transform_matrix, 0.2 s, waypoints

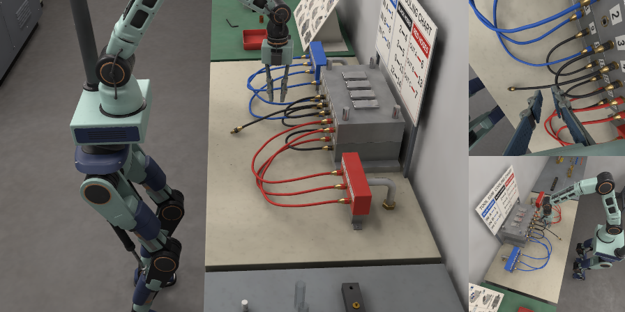R 527 36 162, 0 -5 -100, 99 -16 1, 24. Base. Camera 384 -1483 1095, 0 79 -61, 100 -2 -3
matrix: 0.162 0.987 0.005 0.527 0.986 -0.161 -0.050 0.036 -0.049 0.013 -0.999 0.162; gripper: 0.024
base: 0.000 0.000 0.000

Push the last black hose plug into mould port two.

matrix: -0.125 0.992 0.013 0.497 0.989 0.126 -0.078 0.040 -0.079 0.004 -0.997 0.158
